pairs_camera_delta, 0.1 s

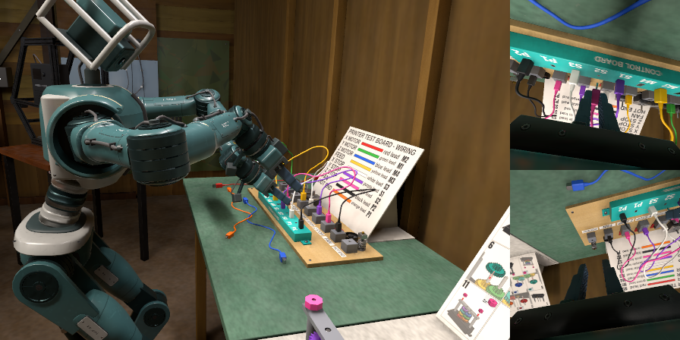R 93 33 942, 66 66 36, -26 -25 93, 26. L 91 88 1186, 74 57 35, -24 -26 93, 13. Base. Camera 467, 3 -97 -25

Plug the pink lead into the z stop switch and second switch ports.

R: position x=+0 y=+0 z=+0 | L: position x=-2 y=+10 z=+2 rotation rx=-0.1 ry=+0.0 rz=+0.0 grip=-13
